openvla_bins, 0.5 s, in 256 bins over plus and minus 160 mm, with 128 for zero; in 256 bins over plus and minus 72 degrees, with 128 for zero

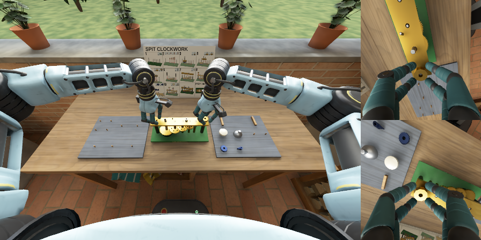R 111 -7 540, 0 61 79, -91 32 -25, 16, tips 19 -16 131, 19 16 131, -19 16 131, -19 -16 131. L -118 -6 540, 0 61 79, -26 76 -59, 17, tips 18 16 131, 19 -16 131, -19 -17 131, -19 16 131. Base. Head 0 52. Camera 551, 0 -61 -79

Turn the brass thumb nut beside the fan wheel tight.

128 128 128 128 64 46 37 128 128 128 128 128 128 128 128 128 128 128 128 128 128 128 128 64 46 39 128 128 128 128 128 128 128 129 128 128 128 128 128 128 128 128 128
